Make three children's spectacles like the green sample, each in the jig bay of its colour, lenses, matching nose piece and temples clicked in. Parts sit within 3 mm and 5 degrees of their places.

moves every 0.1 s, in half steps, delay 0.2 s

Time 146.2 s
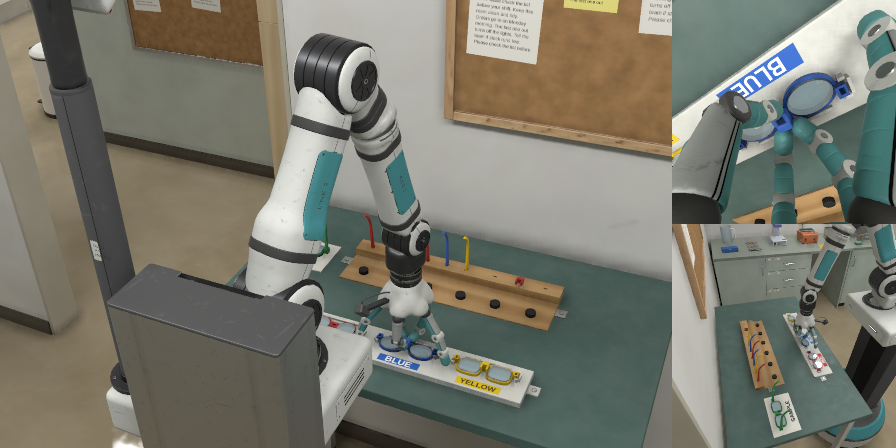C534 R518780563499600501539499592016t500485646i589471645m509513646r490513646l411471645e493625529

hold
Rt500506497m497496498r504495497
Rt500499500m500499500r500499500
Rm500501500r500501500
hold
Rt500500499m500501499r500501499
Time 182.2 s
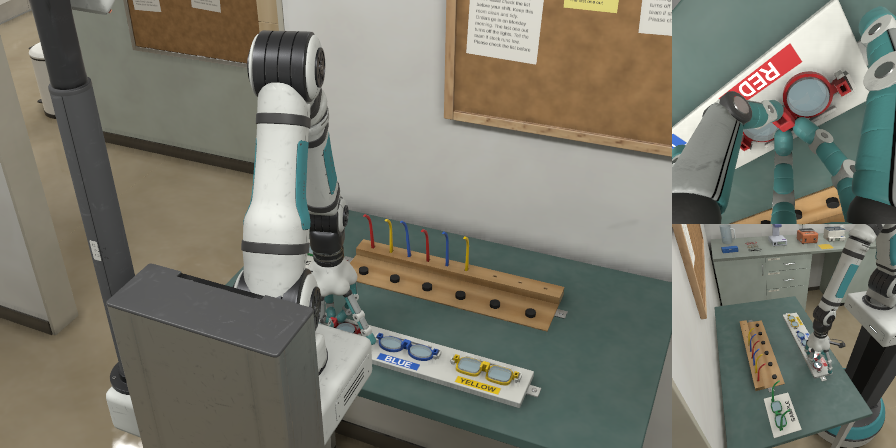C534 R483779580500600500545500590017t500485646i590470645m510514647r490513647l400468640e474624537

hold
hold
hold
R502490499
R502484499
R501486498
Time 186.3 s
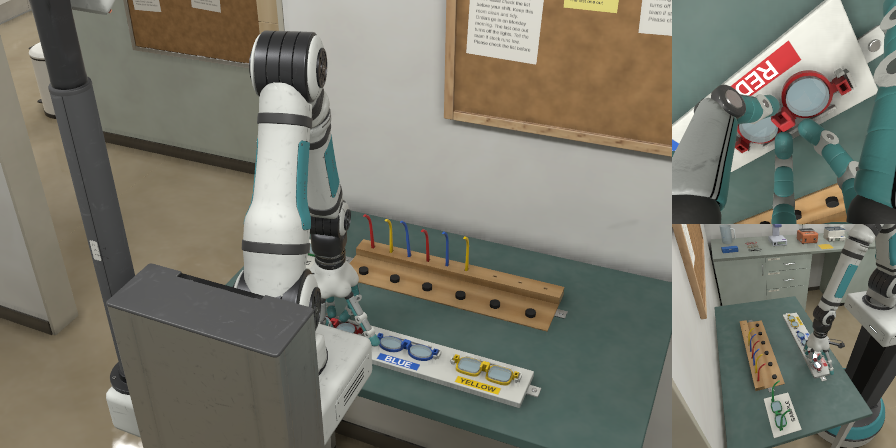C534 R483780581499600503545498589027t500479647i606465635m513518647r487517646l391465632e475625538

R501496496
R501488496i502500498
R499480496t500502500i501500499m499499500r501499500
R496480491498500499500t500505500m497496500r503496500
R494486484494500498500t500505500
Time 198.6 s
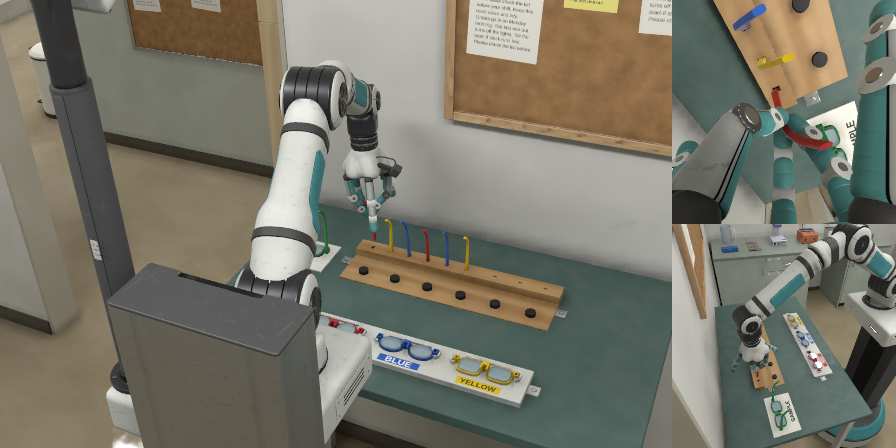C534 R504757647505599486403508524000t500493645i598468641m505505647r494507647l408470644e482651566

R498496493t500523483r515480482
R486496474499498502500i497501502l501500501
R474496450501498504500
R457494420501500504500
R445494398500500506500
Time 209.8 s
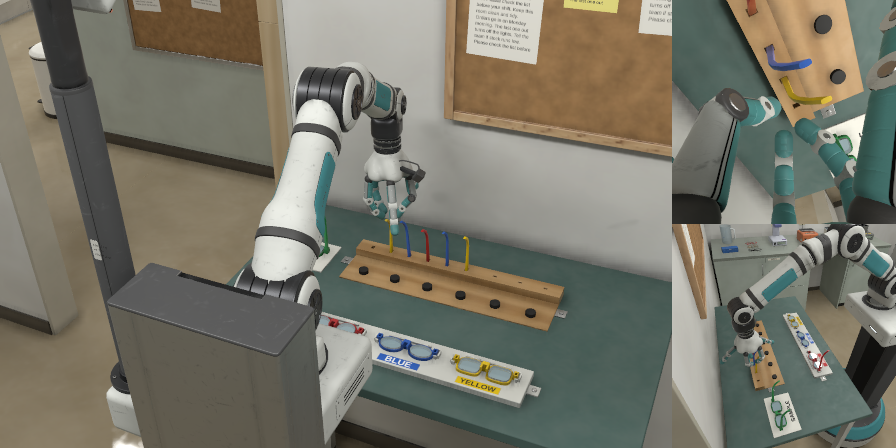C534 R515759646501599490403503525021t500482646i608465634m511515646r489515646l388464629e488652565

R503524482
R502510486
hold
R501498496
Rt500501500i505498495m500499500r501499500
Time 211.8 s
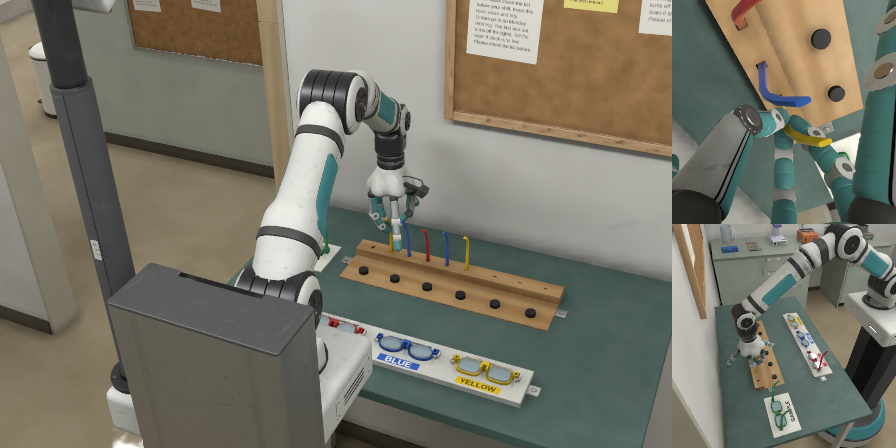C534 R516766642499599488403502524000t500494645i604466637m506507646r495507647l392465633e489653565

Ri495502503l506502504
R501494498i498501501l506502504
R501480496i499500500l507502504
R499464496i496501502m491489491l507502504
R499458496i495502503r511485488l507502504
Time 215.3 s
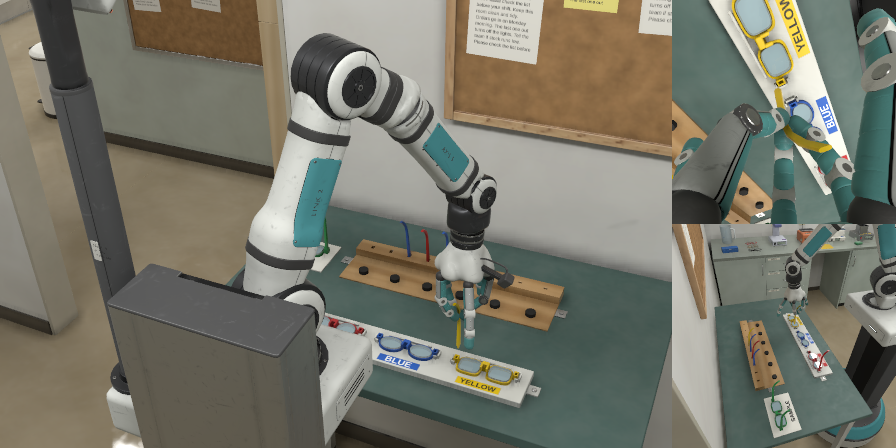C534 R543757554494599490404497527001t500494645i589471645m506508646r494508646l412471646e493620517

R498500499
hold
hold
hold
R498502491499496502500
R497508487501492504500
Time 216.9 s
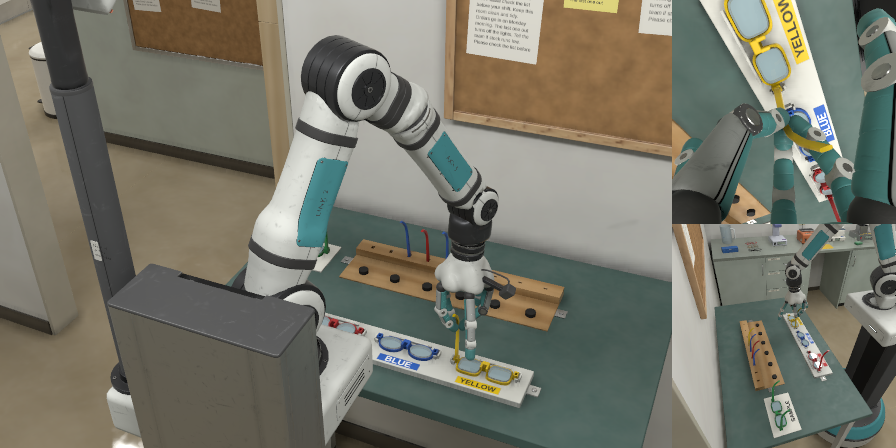C534 R543762552492599490403495523001t500494645i589471645m506508646r494507646l411471646e496622518

R501512498500496500500
R501514498500496500500
R499514498t499517488m490492493r514482484
R499514498t499519486m488490492r515481483
R499510498t499521484m487488489r516479480
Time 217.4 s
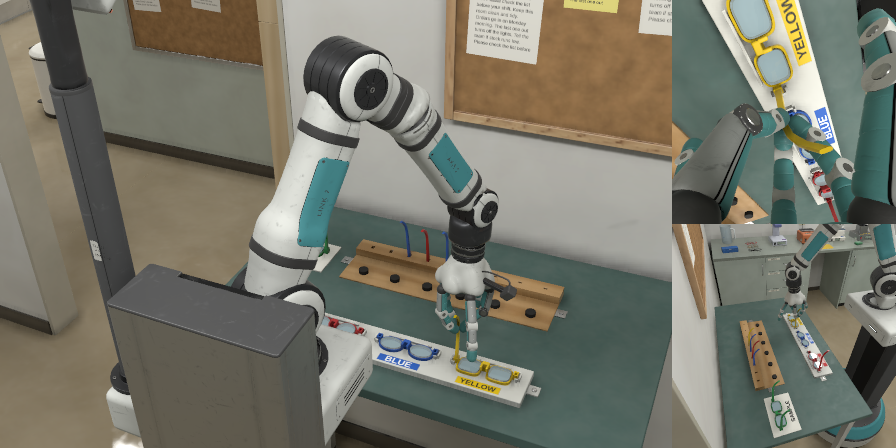C534 R543763552493599490402495521001t500494645i589471645m506508646r494507646l411471646e497622519

R499502498t499521483m486487488r517477479
R499496498t499521484
R499496498t499521484
R501496498
hold
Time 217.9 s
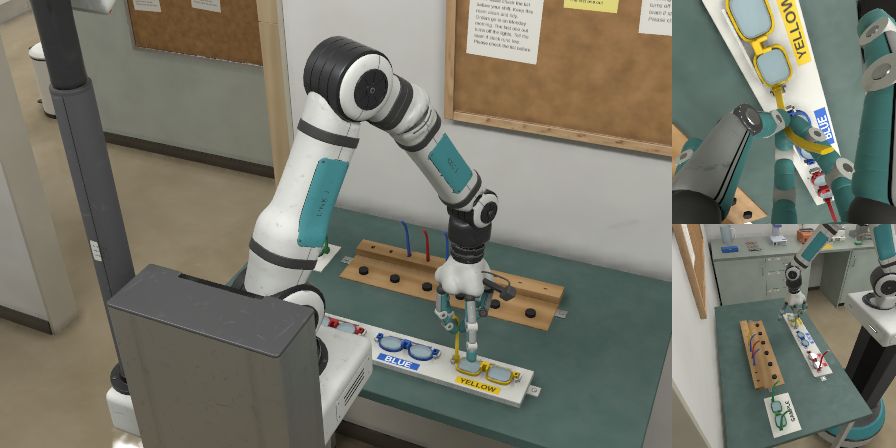C534 R543763552492599490402495520000t500495645i589471645m506508646r495508646l411471646e497622519

hold
R499494498
R499492498
hold
hold
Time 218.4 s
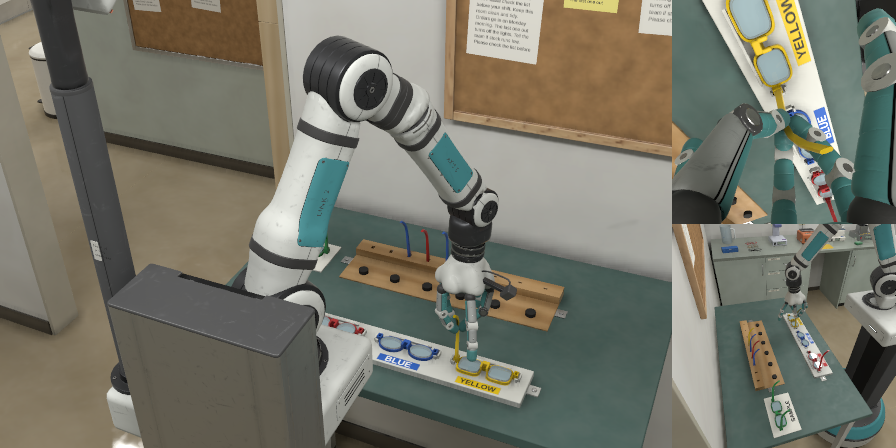C534 R543762552493599490402495520000t500495645i589471645m506508646r494508646l411471646e496622519

hold
R501502498
R501504498t499516489m489490492r514482485
Rt500506497m496497498r505494496
Rt500499500m500501500r500501500
hold
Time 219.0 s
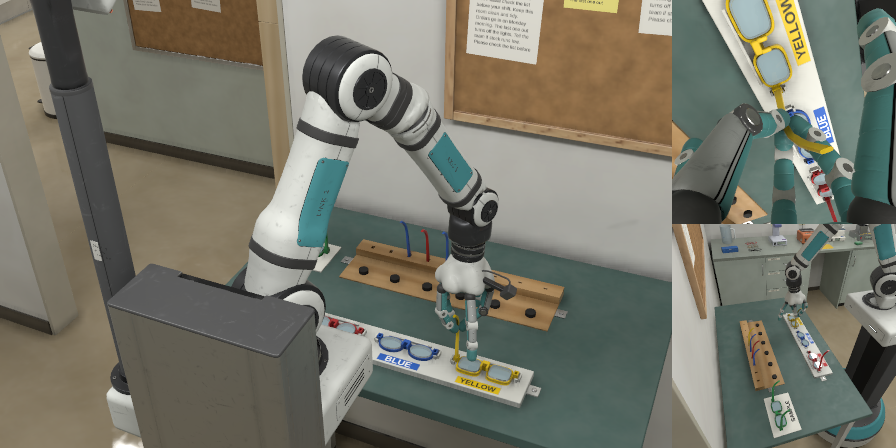C534 R543763552492599489402495520001t500495645i589471645m506508647r494508646l411471646e496622519

Rt500500499m500500499r500500499
Rt500500499m500500499r500500499
Rt500498499m502502499r498502499
Rt500491500i508497496m503505500r496505500l492497496
Rt500489501i513496492m503505500r495507500l487496492
Ri513496492r497504500l484495489
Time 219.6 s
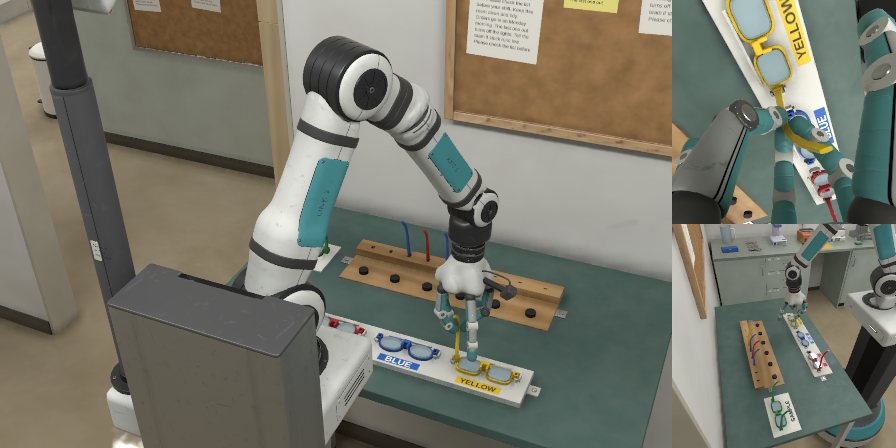C534 R543763552493599489402495520010t500490645i590470645m509511646r491511646l409470645e496622519

Rt500496501i513496491r499501500l486495489
Ri511497492l489496491
Ri509497493
Ri506498495l496499497
Rl497499498
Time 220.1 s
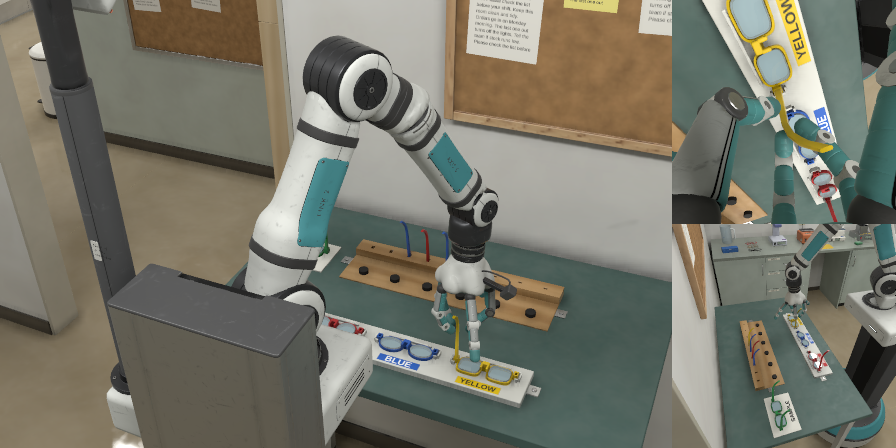C534 R543763552493599489402495520021t500481646i609465632m511515646r489515646l390464631e496622519

Rl498500499
hold
R499498502
R502488517
R502474538
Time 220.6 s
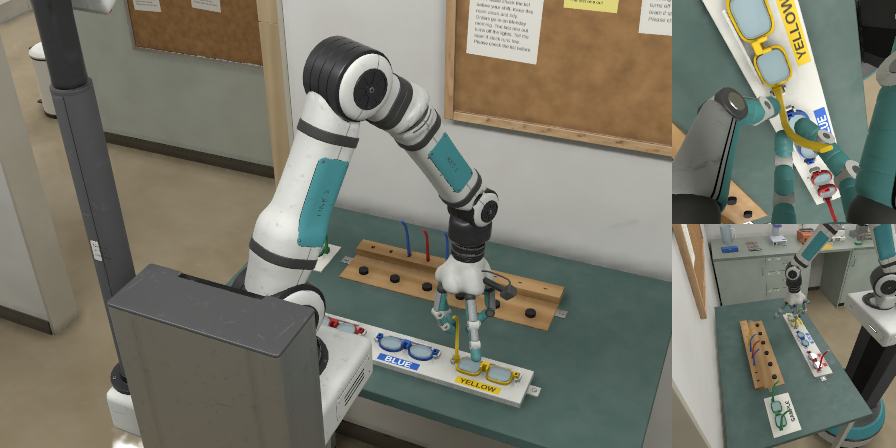C534 R543763553493599489402495521021t500481646i613463629m511515646r489515646l387463629e496622519

R504454563501500498500
R500442583501502498500
R488454600501502498500
R477476610501502496500
R471490614501502496500
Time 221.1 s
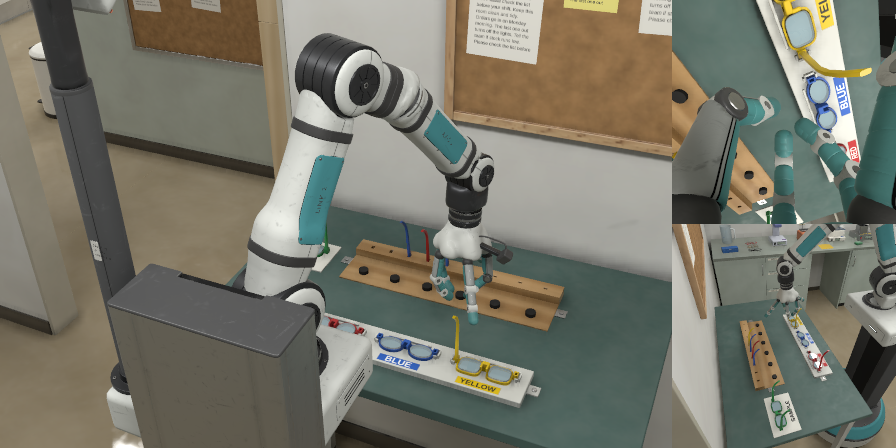C534 R543752569494599490402496521021t500481646i613463629m511515646r489515646l387464629e494622521

R471492616501502498500
R471492616501502498500
R469492614503502497500
R470494612503502497500
R469492614501502496500
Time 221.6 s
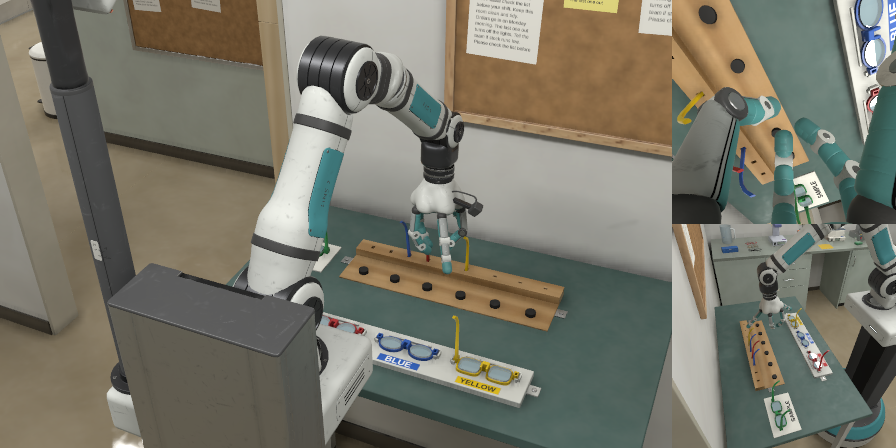C534 R534750605497599489403500523021t500481646i613463629m511515646r489515646l387464629e492630539

R469492614
R470496610503500497500
R476518595503502497500
R482538574
R492546539
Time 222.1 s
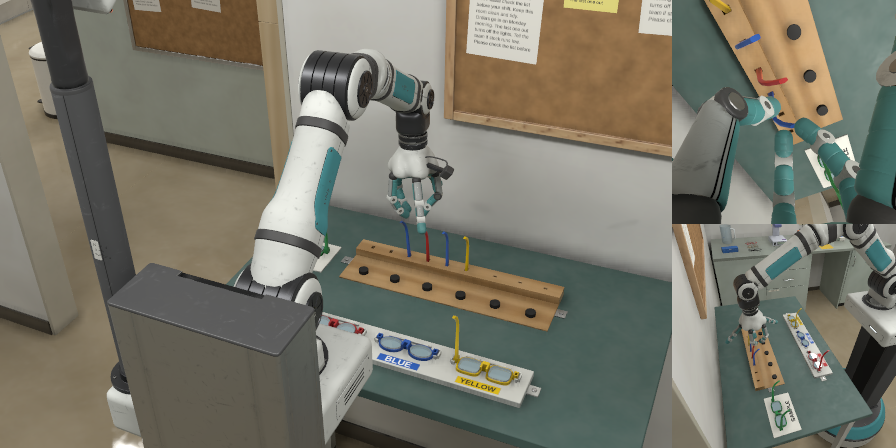C534 R526750636501599489403503525021t500481646i613463629m511515646r489515646l387464629e491644557

R497540510
R501522496
R502506494
R501500496
hold
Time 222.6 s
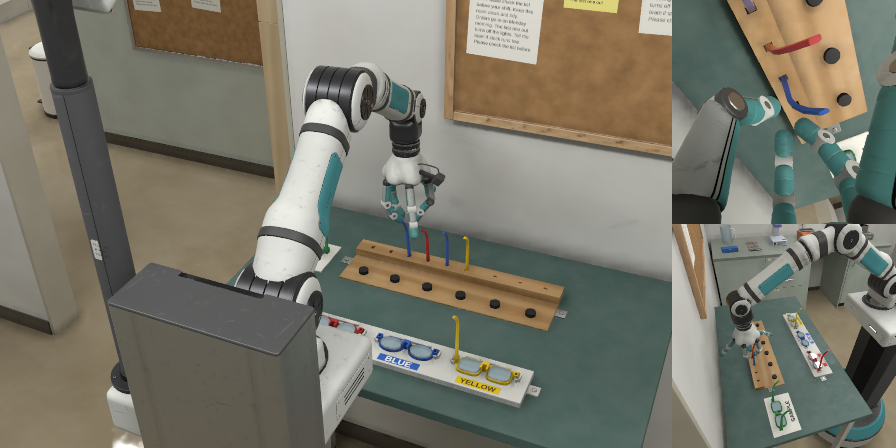C534 R525759641501599490403503525021t500481646i613463629m511515646r489515646l387464629e492650562

R501502496498500499500
R500518494492500498500
R500534494488498497500
R499534489488498497500
R500522485
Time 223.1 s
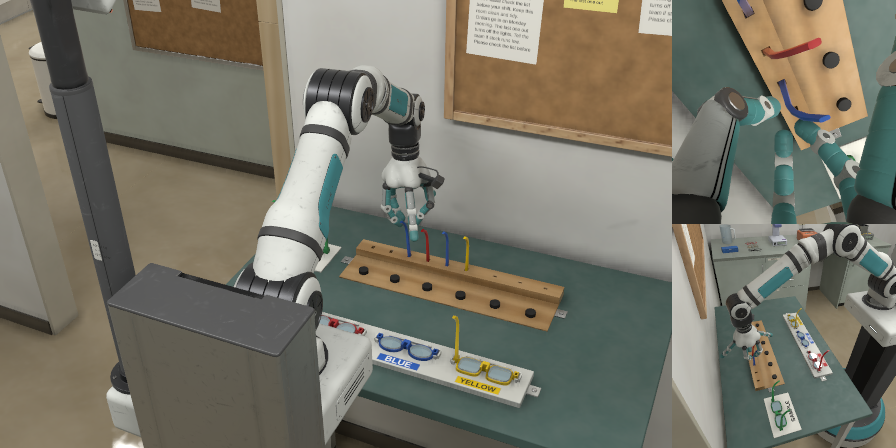C534 R524762641502599486403505524021t500481646i613463629m511515646r489515646l387464629e492652564

R499510489498500499500
R502500494
hold
Rt500501500m499499500r501499500
Rt500504500m497497500r503497500
hold
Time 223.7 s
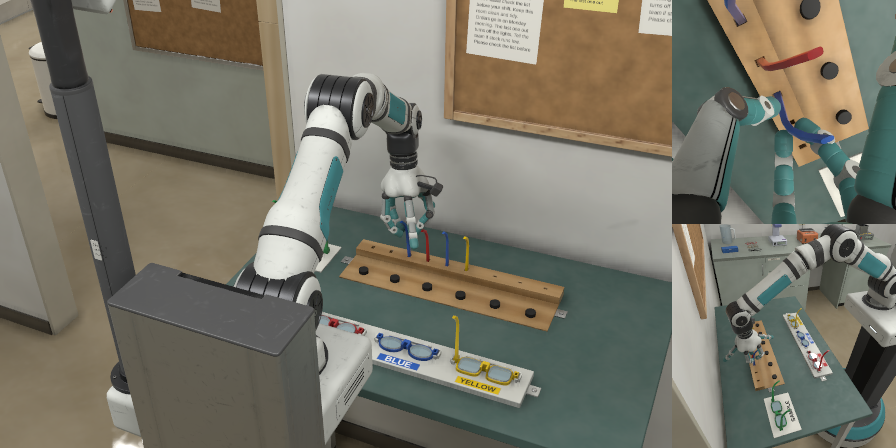C534 R524766639503598481403507524021t500481646i613463629m511515646r489515646l387464629e492656566

Rt500504500m497496500r503496500
Rt500504500m497496500r503496500
Rt500504500m497496500r503496500
Rt500504500m497496500r503496500
Rt500504501m497495500r503496500
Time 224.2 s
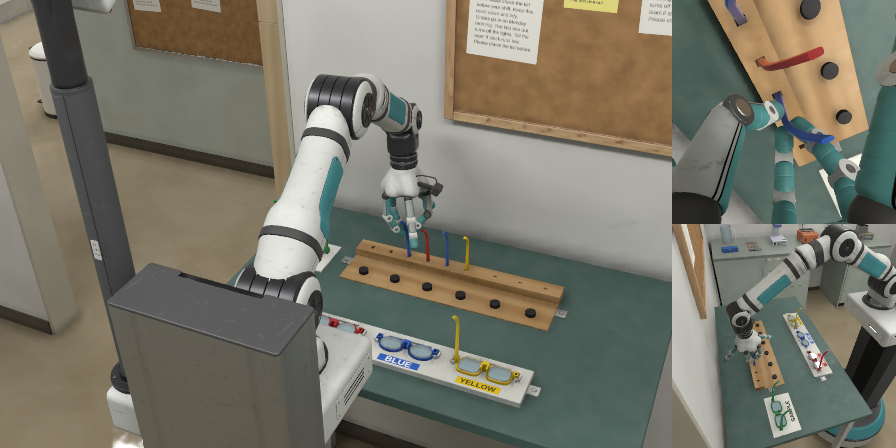C534 R524766639503598481403507524009t500488646i613463629m507510647r493510647l387464629e492656566

Rt500504500m495494502r504495501
Rr505494501
Rt500509494i499500501m493492492r507492493l501500501
Rt500518487i496501503m487484483r513485485l504501504
Rt500525480i493502506m483480477r516481478l507502506
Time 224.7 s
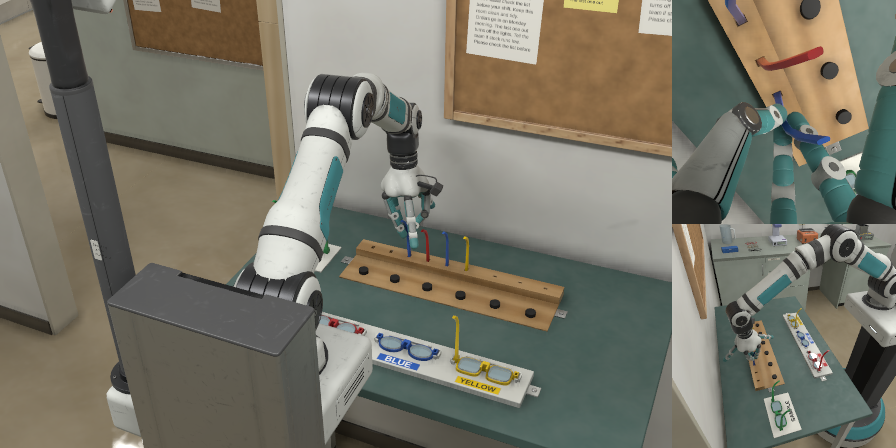C534 R524766639503598481403507524002t500491647i612463630m506505651r493506650l387464629e492655566

Ri494502505m485482481r515481481l507502506
Rt500522484i494502505m485482483l506502505
Rt500521484i494502505r515479482l506502505
R501498496i494502505l506502505
R501496496i494502504
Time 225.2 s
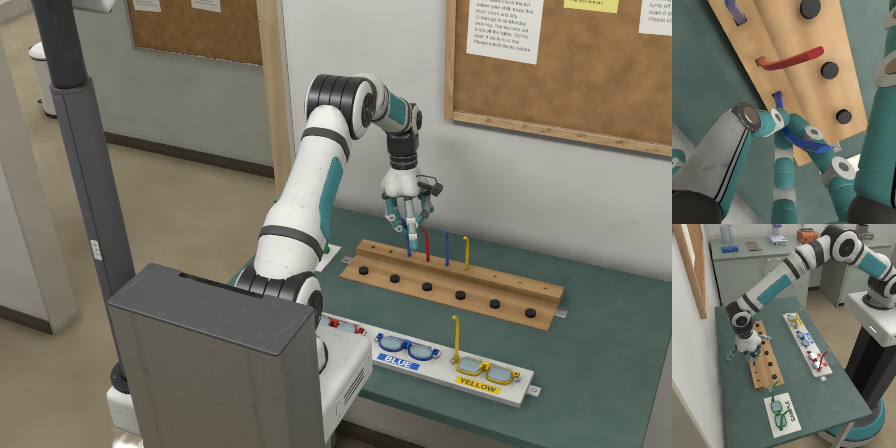C534 R524766639503598481403507524000t500494644i604466637m506505647r495508647l396466637e492655566

R499480498i497501502m486483484
R499464498
R499458498i498501501r515479481
R499460498
R501476498
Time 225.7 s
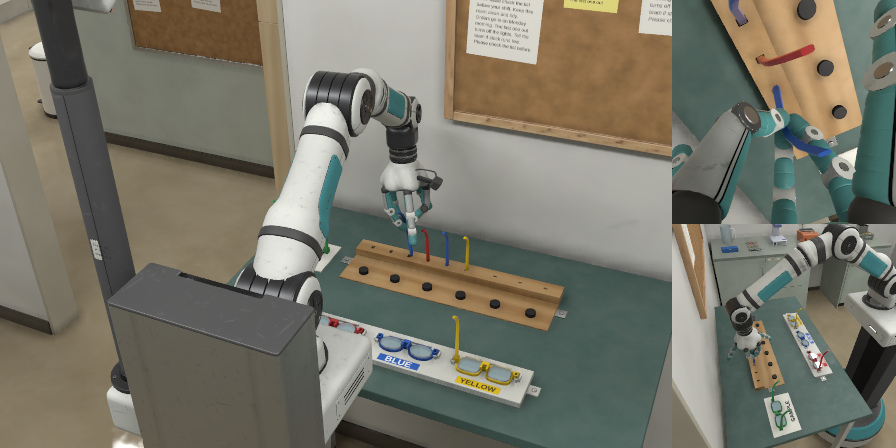C534 R524761639503598482403507524000t500494644i599468641m506506647r494508647l400468640e491654565

R501492496t500520485i497501502r515478481
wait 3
Rm485484485
hold
R501496496
hold
hold
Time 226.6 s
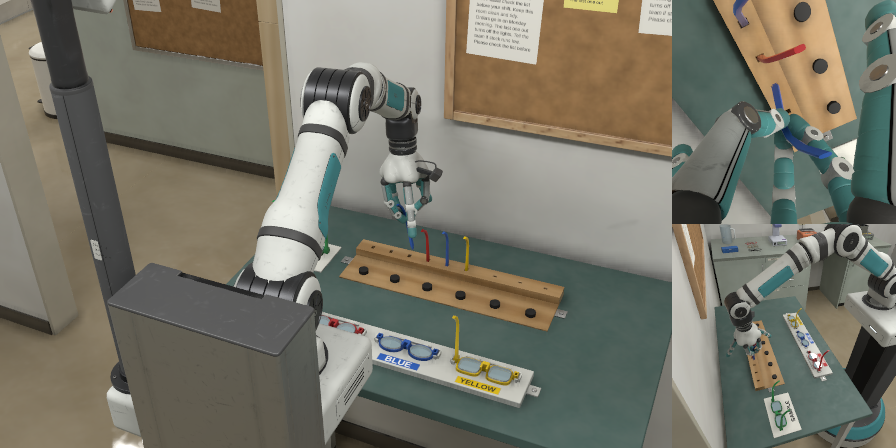C534 R524757639503598481403507524000t500494644i594469643m505506647r494507647l400468640e491651564

Rm486484486r516478480
R500498494
R492498477501500502500
R481498456503500505500
R468498427505500505500
R457498406506500508500
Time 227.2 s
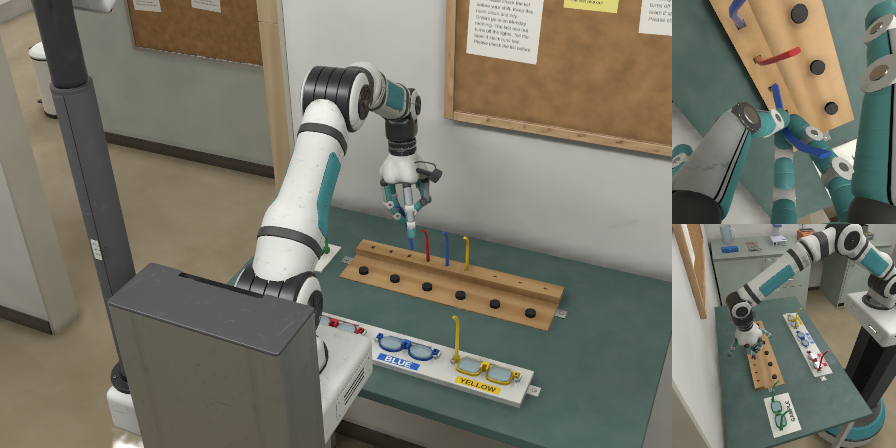C534 R522757636502598482403506524000t500494644i594469643m505506647r494508647l400468640e490647560

R451496396508498510500
R451496396506498510500
R458498393506500510500m487484486r516477479
R468498390506500510500
R483494388506500510500
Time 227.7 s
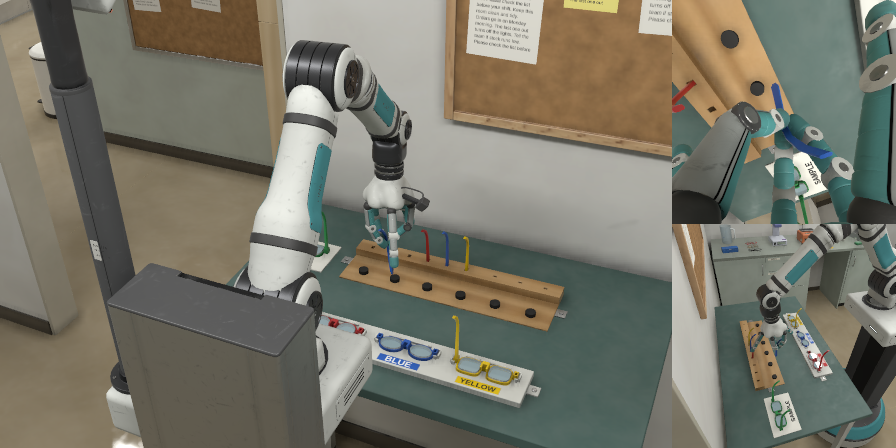C534 R510757610494599488403497523000t500495644i594469644m505506647r494508647l400468640e484629541

R493492386506498510500
R502494387506498510500
R507496396506500508500
R508502425503500505500
R505508458501500504500m487485487r516477478
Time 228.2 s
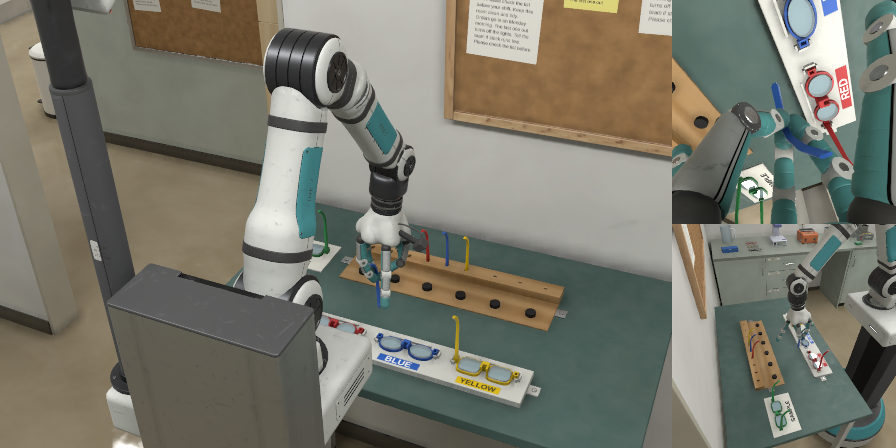C534 R507756579486599495403487522000t500494644i594469644m506506647r494508647l400468640e481619521

R501506482
hold
hold
hold
hold
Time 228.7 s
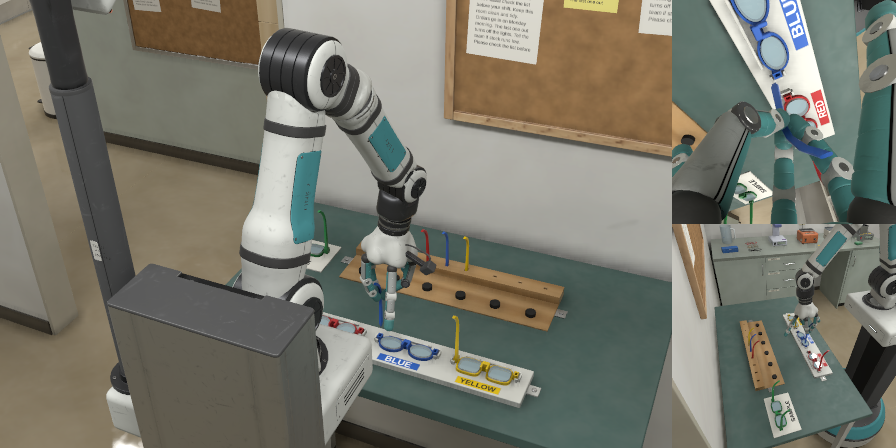C534 R507757571483598496404484522000t500495644i594469644m506506647r494507647l400468640e481618518

R500504492499502502500
R500510485499504502500
R499512489
R499510496m487486488r517476478
R501508498
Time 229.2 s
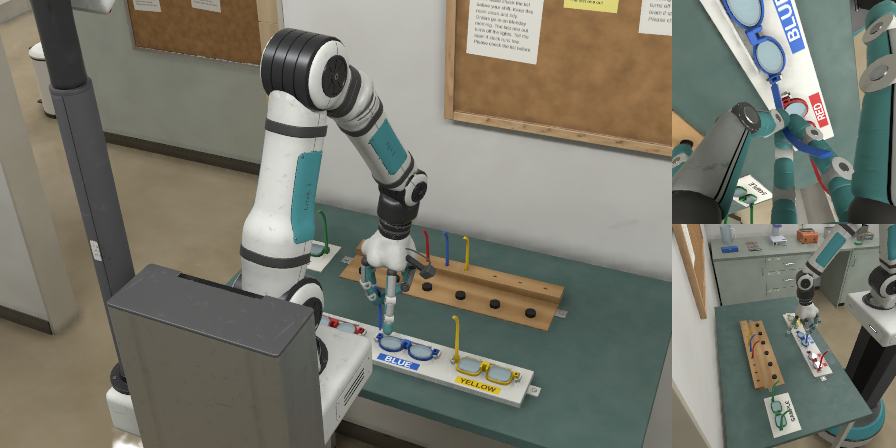C534 R507759570482598496404484523000t500495644i594469644m506506647r494508647l400468640e482618519

R501508498
R501510498
R501510498
hold
hold
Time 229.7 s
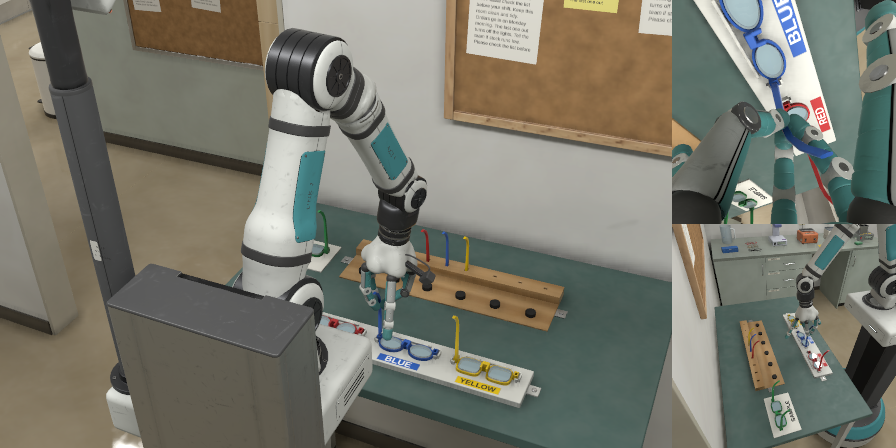C534 R507762570482598496404484523000t500495644i594469644m506506647r495508647l400468640e483619521

hold
R501506496
R501512498501500498500
R501514498t500520484m487487488r517476476
R499514498
R499514496
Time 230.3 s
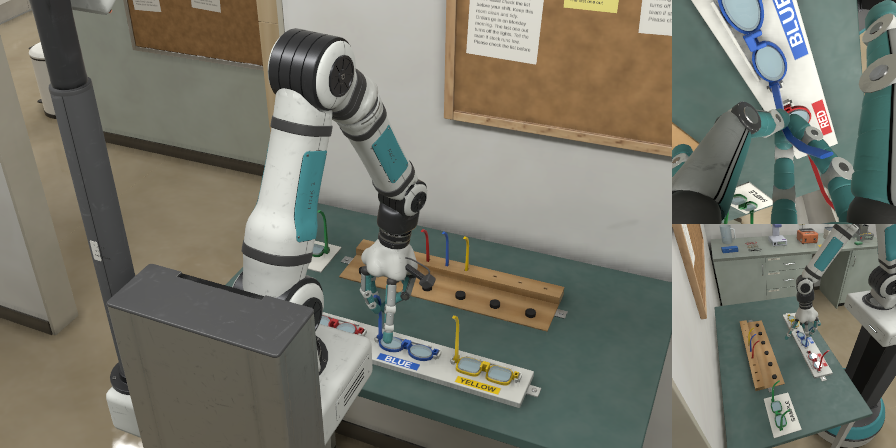C534 R507764570483598496404484523000t500495644i594469644m506506647r495508647l400468640e484620522

R501510496t500519486m487486488r516474476
R501502498
R501494498
R501494496
hold
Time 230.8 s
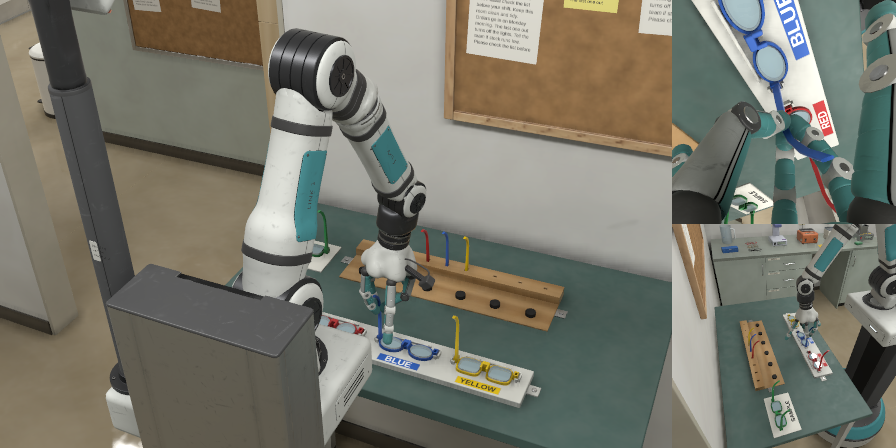C534 R507764570483598496404484523000t500495643i594469644m506507647r495508647l400468640e484620522

R501498498
hold
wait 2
R501496498
R501492498
hold
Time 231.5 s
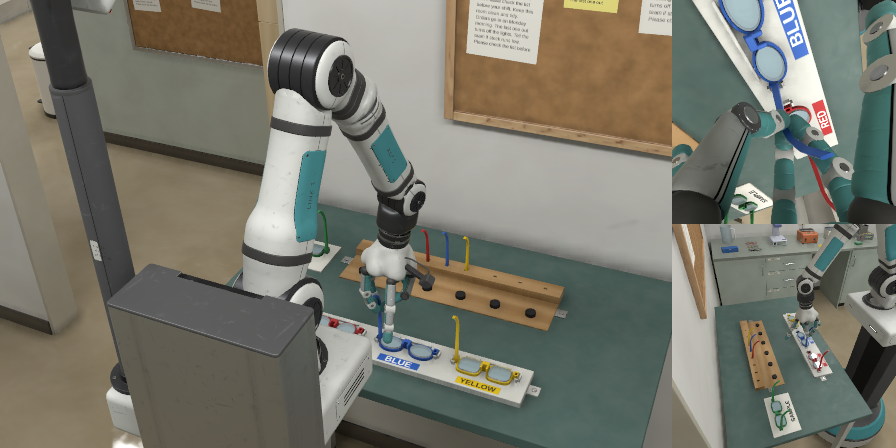C534 R507763570483598496404484523000t500495644i594469644m506507647r494508647l400468640e484620522

Rm488487489r517474476
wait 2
R501502498
R501504498t500515490m490490492r514479483
Rt500505497m497497498r505492495
Rt500499500m500501500r500501500
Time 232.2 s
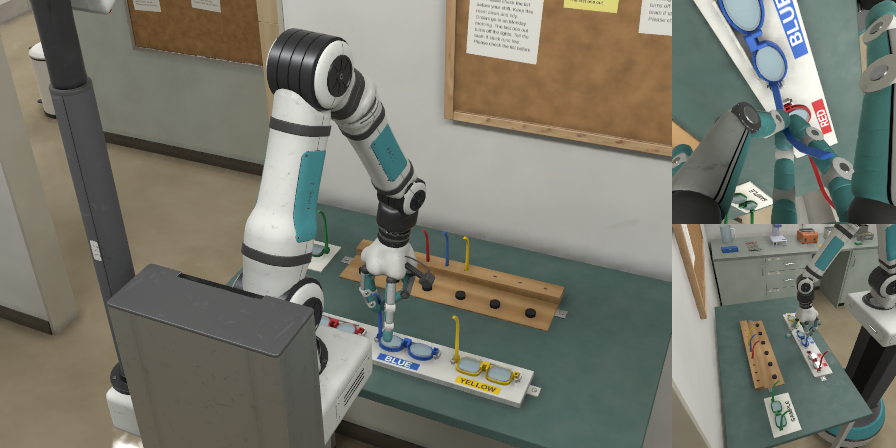C534 R507763570483598496404484523000t500495644i594469644m506507647r494508647l400468640e484619522

hold
Rt500499499m500500499r500500499
Rm500500499r500500499
Rt500497500m502502499r499501499
Rt500491501i506498496m505507499r496505499l496499497
Rt500489502i510497493m505508499r495506499l493498495
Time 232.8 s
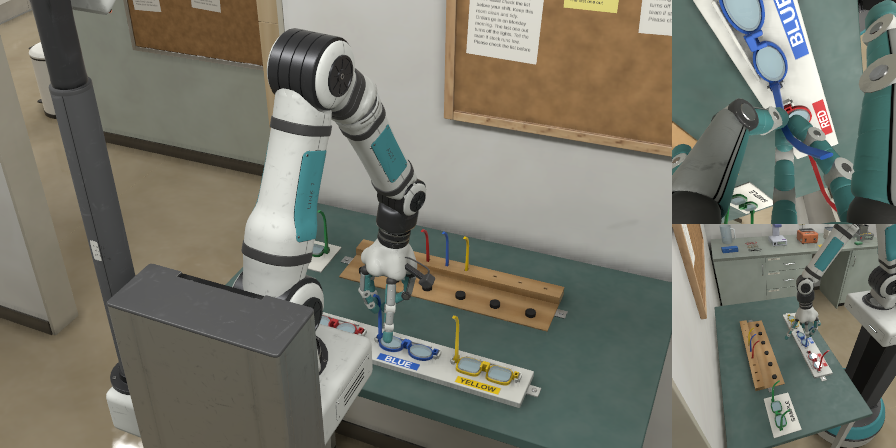C534 R507763570483598496404484523005t500493644i594469644m507509647r493510647l400468640e484620522

Rt500492502i511497493m503505500r497504500l493498494
Ri511497492l493498494
Rt500499501i510497492l493497494
Rl494498495
Ri504498496r500499500
